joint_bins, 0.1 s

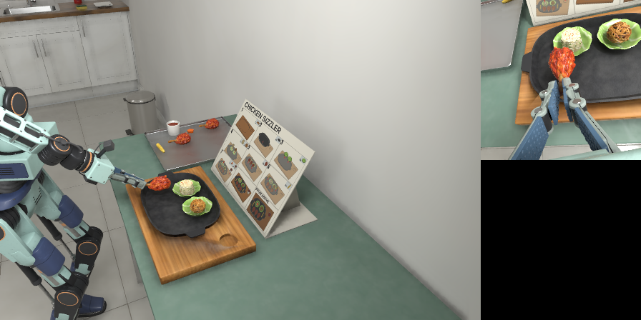R joints 99 52 59 135 -143 -7 -122, 437 -138 98, 64 36 -68, 50 -87 0, 8. Torso joints 402. Base. Camera 697 -1159 807, 6 85 -53, 100 -7 -1

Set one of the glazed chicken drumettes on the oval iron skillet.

129 130 126 128 133 128 121 11 128 128 128 128
